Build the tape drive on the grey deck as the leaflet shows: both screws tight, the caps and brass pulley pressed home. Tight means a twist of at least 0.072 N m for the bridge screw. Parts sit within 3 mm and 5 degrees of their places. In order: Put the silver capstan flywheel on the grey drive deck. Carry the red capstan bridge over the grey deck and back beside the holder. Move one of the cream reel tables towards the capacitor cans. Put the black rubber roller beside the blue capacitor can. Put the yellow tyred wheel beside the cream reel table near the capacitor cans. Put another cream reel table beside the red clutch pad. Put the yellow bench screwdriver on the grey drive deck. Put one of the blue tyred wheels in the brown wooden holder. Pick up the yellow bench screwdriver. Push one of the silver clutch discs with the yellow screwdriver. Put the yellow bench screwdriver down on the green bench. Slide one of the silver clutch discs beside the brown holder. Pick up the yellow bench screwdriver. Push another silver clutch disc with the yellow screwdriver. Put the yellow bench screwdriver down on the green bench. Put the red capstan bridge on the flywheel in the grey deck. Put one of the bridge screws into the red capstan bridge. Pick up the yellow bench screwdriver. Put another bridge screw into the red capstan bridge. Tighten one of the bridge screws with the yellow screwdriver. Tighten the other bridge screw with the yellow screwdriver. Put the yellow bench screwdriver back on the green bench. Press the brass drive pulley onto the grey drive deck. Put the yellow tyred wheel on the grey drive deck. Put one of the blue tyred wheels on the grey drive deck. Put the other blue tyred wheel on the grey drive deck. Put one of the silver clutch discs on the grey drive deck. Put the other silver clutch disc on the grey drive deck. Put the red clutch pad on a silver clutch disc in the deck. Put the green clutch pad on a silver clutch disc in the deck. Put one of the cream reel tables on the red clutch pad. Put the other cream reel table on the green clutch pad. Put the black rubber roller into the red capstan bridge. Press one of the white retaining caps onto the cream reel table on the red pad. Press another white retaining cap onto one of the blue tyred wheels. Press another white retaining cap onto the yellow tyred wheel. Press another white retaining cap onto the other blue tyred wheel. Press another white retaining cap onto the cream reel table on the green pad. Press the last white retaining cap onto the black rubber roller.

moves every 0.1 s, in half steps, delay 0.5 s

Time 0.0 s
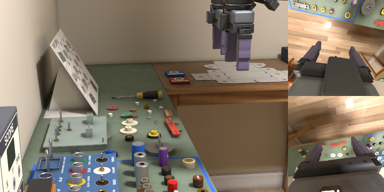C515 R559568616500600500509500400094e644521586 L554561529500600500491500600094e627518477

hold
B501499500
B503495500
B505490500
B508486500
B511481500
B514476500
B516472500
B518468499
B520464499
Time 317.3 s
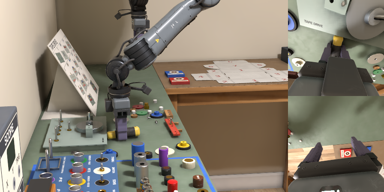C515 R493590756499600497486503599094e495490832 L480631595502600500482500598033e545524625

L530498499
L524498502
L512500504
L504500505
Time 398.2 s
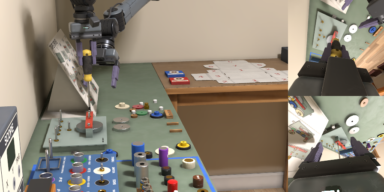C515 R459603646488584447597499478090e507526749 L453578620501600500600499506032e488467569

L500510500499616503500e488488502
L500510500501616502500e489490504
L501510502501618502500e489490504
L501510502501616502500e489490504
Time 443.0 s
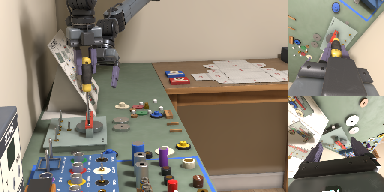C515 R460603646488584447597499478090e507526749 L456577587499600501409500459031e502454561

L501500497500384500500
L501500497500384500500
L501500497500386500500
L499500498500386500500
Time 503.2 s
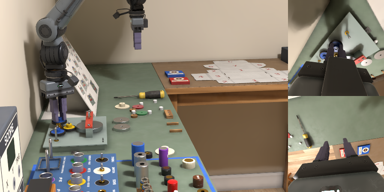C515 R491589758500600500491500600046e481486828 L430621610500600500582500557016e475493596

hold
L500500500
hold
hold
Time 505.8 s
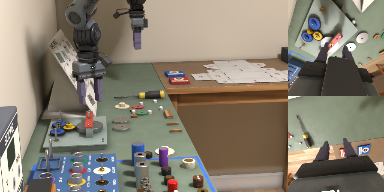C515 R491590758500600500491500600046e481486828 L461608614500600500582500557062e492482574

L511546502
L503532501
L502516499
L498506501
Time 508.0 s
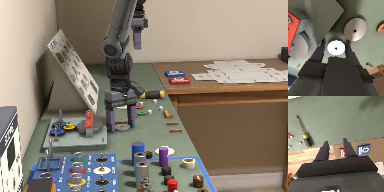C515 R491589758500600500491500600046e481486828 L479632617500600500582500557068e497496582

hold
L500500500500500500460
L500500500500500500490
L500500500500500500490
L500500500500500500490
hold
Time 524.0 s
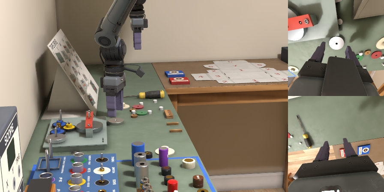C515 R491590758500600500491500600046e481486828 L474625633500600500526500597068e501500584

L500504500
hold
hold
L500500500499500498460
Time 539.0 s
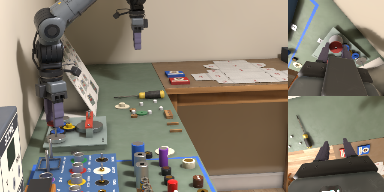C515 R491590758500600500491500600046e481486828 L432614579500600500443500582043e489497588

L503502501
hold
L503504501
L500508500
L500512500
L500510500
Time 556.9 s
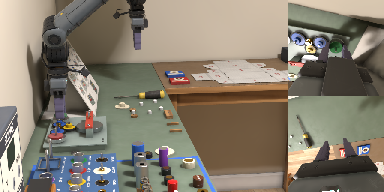C515 R491590758500600500491500600046e481486828 L429622623499600500491500600043e486506603

hold
L500500500
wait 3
L500500500500500500510
hold
hold
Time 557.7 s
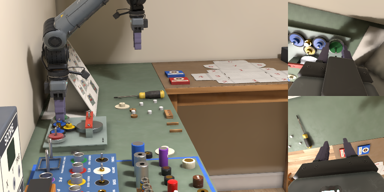C515 R491590758500600500491500600046e481486828 L429623623499600500491500600043e485507604

hold
hold
hold
L500498500
L500476500
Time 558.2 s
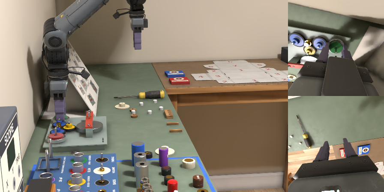C515 R491590758500600500491500600046e481486828 L429623623499600500491500600043e485507604

L503448497
L522434483500502500500
L544434470499506498482
L565458458499508498500
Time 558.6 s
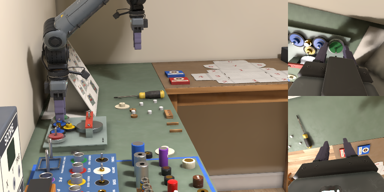C515 R491590758500600500491500600046e481486828 L429623623499600500491500600053e485507604

L578488451502508499500
L587504446502510499500
L586508444500510500500
L584508445500510500500
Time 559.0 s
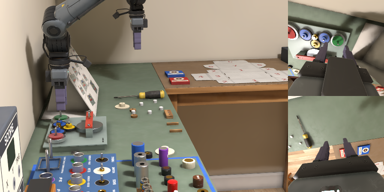C515 R491590758500600500491500600046e481486828 L434610619499600499493501600053e493502592

L585508447502510499500e550460456
L586508444500510500500
L584508445500510500500
L585510447500510500500
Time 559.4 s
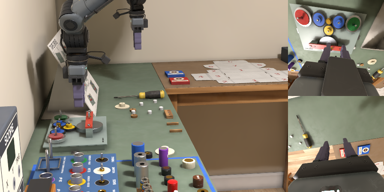C515 R491590758500600500491500600046e481486828 L451609608499600499500501600035e507497579

L584508445500510500500
L584508445500510500500
L584508445500510500500
L585508447500510500500
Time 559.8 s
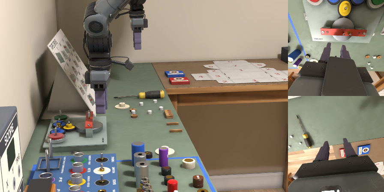C515 R491590758500600500491500600046e481486828 L468611597499600500507500600035e515490572

L584508445500510500500
L580508446500510500500
L575508450500508500500
L560516460500506500500
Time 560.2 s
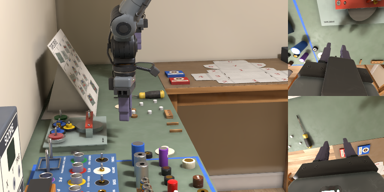C515 R491590758500600500491500600046e481486828 L489613583500600500516500599035e526479565

L543524473500506500500
L521524488
L507520495
L502512499
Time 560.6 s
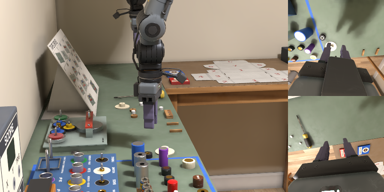C515 R491590758500600500491500600046e481486828 L507614571500600500523500597035e531473562

hold
L500500500
hold
hold
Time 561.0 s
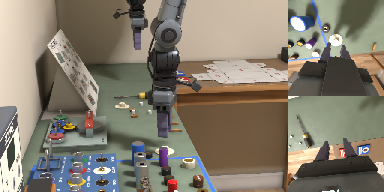C515 R491590758500600500491500600046e481486828 L513619567500600500526500597035e533476564

hold
L500522500
L499544498
L501544502
L500532500
L499522498
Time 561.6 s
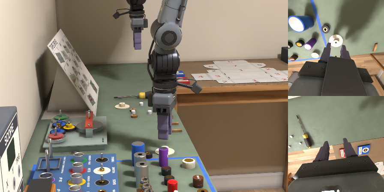C515 R491590758500600500491500600046e481486828 L513620567500600500526500597035e533477564

L500514500
L499508498
hold
hold
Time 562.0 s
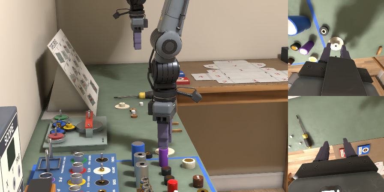C515 R491590758500600500491500600046e481486828 L513627567500600500526500597035e532484567

L501498502500500500466
hold
L500500500
hold
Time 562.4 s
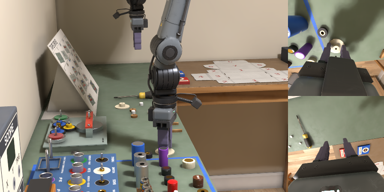C515 R491590758500600500491500600046e481486828 L513631567500600500526500597035e532488569

hold
hold
hold
hold
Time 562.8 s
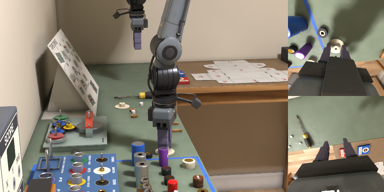C515 R491590758500600500491500600046e481486828 L513630567500600500526500597029e532487569

L498472501
L490446502
L464440501
L433452508e477466483
L411468514
L404484513
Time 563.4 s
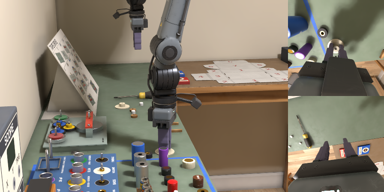C515 R491590758500600500491500600046e481486828 L513630567500600500526500597021e532485568

L403492515
L401490514
L402490513
L402490513
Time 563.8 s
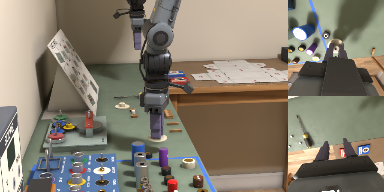C515 R491590758500600500491500600046e481485828 L502618568499600500526500597021e528478564

L402490513
L402490513
L402492513
L402492513
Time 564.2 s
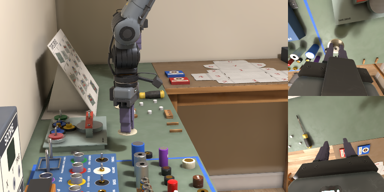C515 R491590758500600500491500600046e481485828 L483616571500600500526500597021e523482566

L405490514
L412490512
L427494510
L445500508
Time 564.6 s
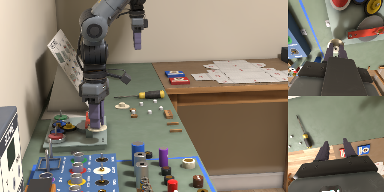C515 R491590758500600500491500600046e481485828 L459613575500600500526500597021e508490573

L470508505
L488512502
L497510499
hold
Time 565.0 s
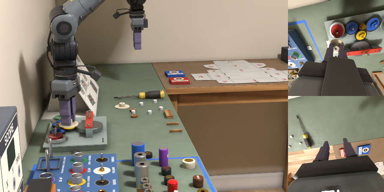C515 R491590758500600500491500600046e481485828 L441612577500600500526500597021e497493580

hold
L500500500
hold
hold
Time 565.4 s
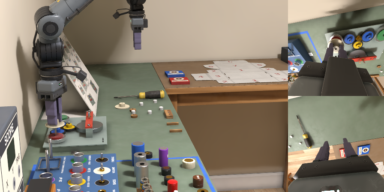C515 R491590758500600500491500600046e481485828 L433613579500600500526500597021e489495587

hold
L501502502
L501506502
L501508502
L500510500
L500510500
L499512498
L499512498
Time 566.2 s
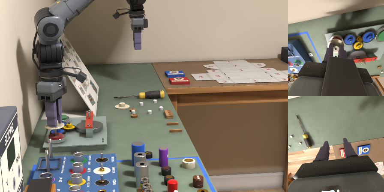C515 R491590758500600500491500600046e481485828 L432614579500600500526500597021e489496587

L499510498
L499510498
L499510498
L499510498
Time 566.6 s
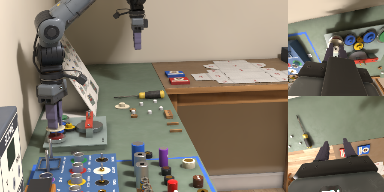C515 R491590758500600500491500600046e481485828 L433616579500600500526500597021e488497589

L499512498
L499510498
hold
L499502498
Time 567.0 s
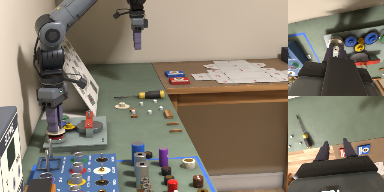C515 R491590758500600500491500600046e481485828 L433618579500600500526500597021e486498591

hold
hold
L500500500
hold
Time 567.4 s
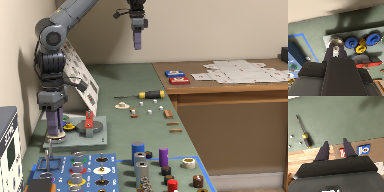C515 R491590758500600500491500600046e481485828 L433621579500600500526500597021e484499594

hold
hold
L500500500500500500510
hold
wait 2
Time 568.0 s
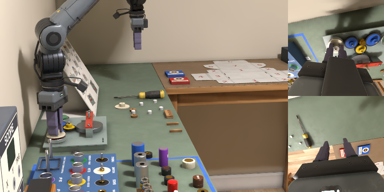C515 R491590758500600500491500600046e481485828 L433621579500600500526500597021e484499594

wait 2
L501490502
L503466507
L511454524
L525468555
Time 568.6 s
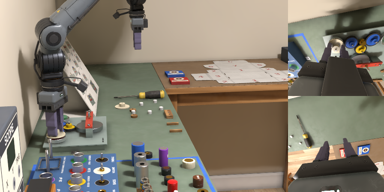C515 R491590758500600500491500600046e481485828 L433621579500600500526500597031e484499594

L537488587502500499504
L541500598
L540502596500500500500
L542502593
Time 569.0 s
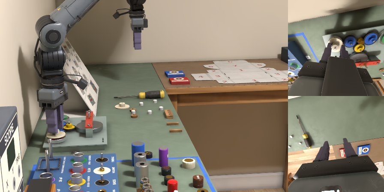C515 R491590758500600500491500600046e481485828 L433617580500600500526500597031e488498590

L542504595
L540504596e512516510
L540504596
L540502594
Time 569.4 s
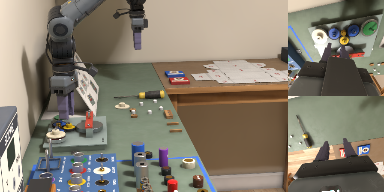C515 R491590758500600500491500600046e481485828 L441613599500600500526500597031e500498583

L542502595
L542502593
L542504593
L540504594
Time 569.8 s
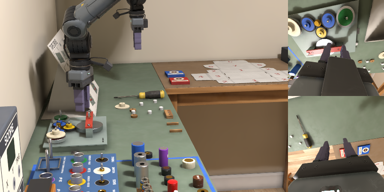C515 R491590758500600500491500600046e481486828 L450613617500600500526500597035e503501584

L540502596e500528540
L542502595
L542502593
L540504590
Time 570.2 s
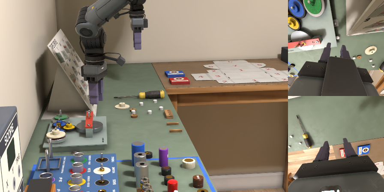C515 R491590758500600500491500600046e481486828 L459614638500600500526500597035e505506590

L535506581
L528516562
L517522540
L507522519
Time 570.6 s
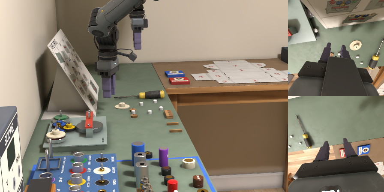C515 R491590758500600500491500600046e481486828 L470615662500600500526500597035e507515601

L501516504
L499508498
hold
L500500500
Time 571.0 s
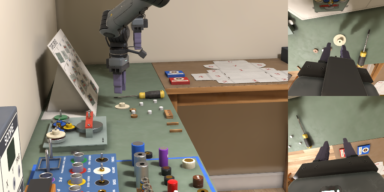C515 R491590758500600500491500600046e481486828 L476616677500600500526500597035e508519609

hold
hold
hold
L500522500e488500509
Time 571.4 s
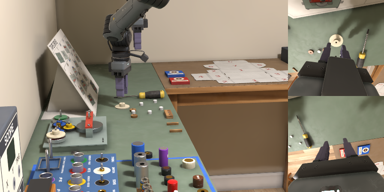C515 R491590758500600500491500600046e481486828 L477620679500600500526500597035e507520612

L499544503
L499542503
L501532502
L499522498
L499514498
L500506500
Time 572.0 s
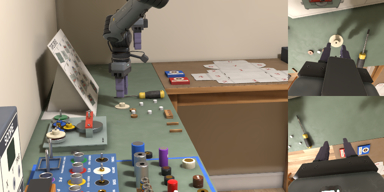C515 R491590758500600500491500600046e481485828 L477622679500600500526500597035e506520612

hold
hold
L500500500500500500466
hold
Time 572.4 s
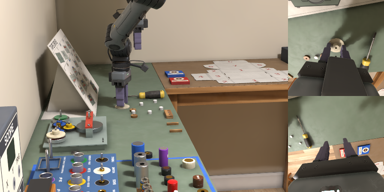C515 R491590758500600500491500600046e481485828 L477630679500600500526500597035e505520616

hold
hold
hold
hold
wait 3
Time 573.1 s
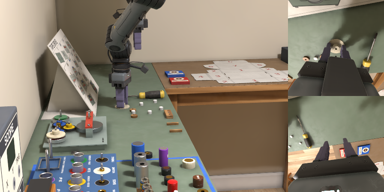C515 R491590758500600500491500600046e481485828 L477631679500600500526500597029e505520616

hold
L500472500
L499440498
L491420488e510490464
L483414477e509488467
L466420460e506488470
L454436445e498486471
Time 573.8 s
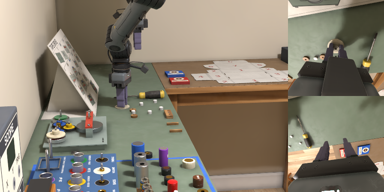C515 R491590758500600500491500600046e481485828 L477631679500600500526500597021e505520616

L442456432
L438470425
L437478423
L438482425
